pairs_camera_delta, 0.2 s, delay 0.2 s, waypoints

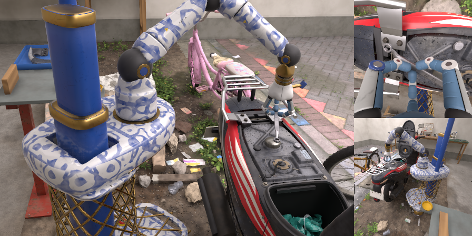R 370 -15 1319, 0 76 64, -20 63 -75, 12, tips 0 -13 130, 14 7 132, -12 5 132. Base. Camera 705, 3 -87 -49

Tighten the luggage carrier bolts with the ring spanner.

position x=-2 y=+3 z=-4 rotation rx=-0.4 ry=+0.4 rz=+0.6 grip=-4 thumb thumb_x=+0 thumb_y=-2 thumb_z=+1 index index_x=-4 index_y=-1 index_z=-3 middle middle_x=+4 middle_y=-1 middle_z=-3 | base forward=+0 left=+0 turn_left=+0.0
